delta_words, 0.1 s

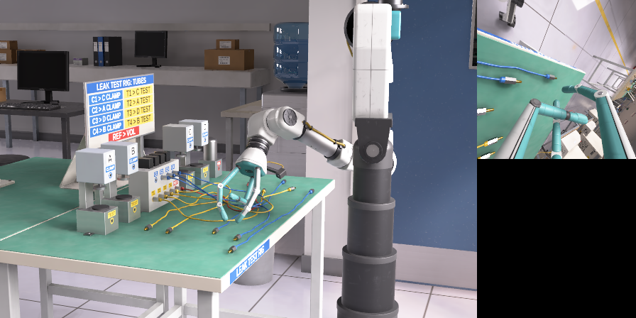R -12 486 1768, -30 75 -59, -33 -66 -67, 49, tips 0 53 154, 17 10 199, -17 10 199. Base. Camera 562, 0 18 98, 100 0 0

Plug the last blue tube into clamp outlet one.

R right 4 down 34 near 11 tipnear 1 ccw 3t500500500i500499500m500500500 B500500500
